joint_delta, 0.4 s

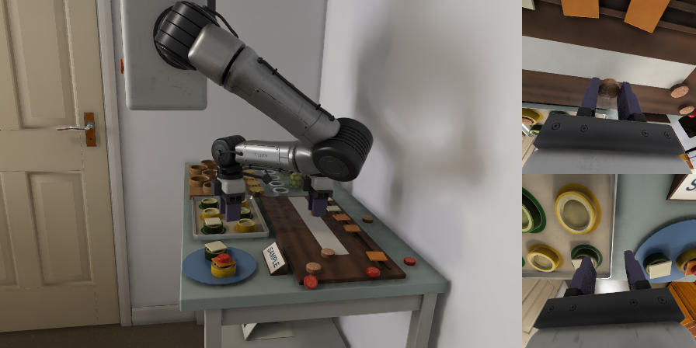R joints 58 20 -125 134 -144 84 -60, 157 -75 77, 0 0 -100, 13 -99 0, 47. L joints 66 3 -105 86 -115 73 -96, 408 -83 76, 0 -1 -100, -11 -99 1, 31. Torso joints 600. Base. Camera -38 -1059 495, 26 92 -29, 96 -26 4

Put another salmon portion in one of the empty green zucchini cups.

R580661471511505392292496 L494579467673442520605499
